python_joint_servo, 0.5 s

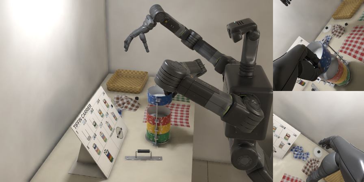R joints 113 44 -71 84 -102 97 -142, 538 -254 455, 0 0 -100, 100 0 0, 96, tips 15 -12 123, 21 106 124, 4 106 125, -13 107 122, -28 104 102. L joints 119 5 -94 123 66 -79 98, 329 -111 274, 14 -3 -99, -89 43 -14, 0, tips 17 -38 124, 22 -51 126, 6 -47 124, -12 -47 121, -27 -50 109. Torso joints 299. Base. Camera 243 1237 954, 18 -88 -44, -98 -20 0
right.servo_j([1.979, 0.761, -1.236, 1.465, -1.784, 1.689, -2.483])
right.gripper.move(0.096)
right.move_thumb(0.015, -0.012, 0.123)
right.move_index(0.021, 0.106, 0.124)
right.move_middle(0.004, 0.106, 0.125)
right.move_ring(-0.013, 0.107, 0.122)
right.move_little(-0.028, 0.104, 0.102)
left.servo_j([2.073, 0.088, -1.642, 2.140, 1.152, -1.385, 1.708])
left.gripper.move(0.000)
left.move_thumb(0.017, -0.038, 0.124)
left.move_index(0.022, -0.051, 0.126)
left.move_middle(0.006, -0.047, 0.124)
left.move_ring(-0.012, -0.047, 0.121)
left.move_little(-0.027, -0.050, 0.109)
torso.move(0.299)
base.move(0.000, 0.000, 0.000)

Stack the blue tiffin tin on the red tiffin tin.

left.servo_j([2.079, 0.084, -1.659, 2.144, 1.142, -1.373, 1.721])
left.move_thumb(0.014, -0.073, 0.105)
left.move_index(0.018, -0.029, 0.115)
left.move_middle(0.005, -0.037, 0.119)
left.move_ring(-0.012, -0.042, 0.119)
left.move_little(-0.027, -0.049, 0.108)
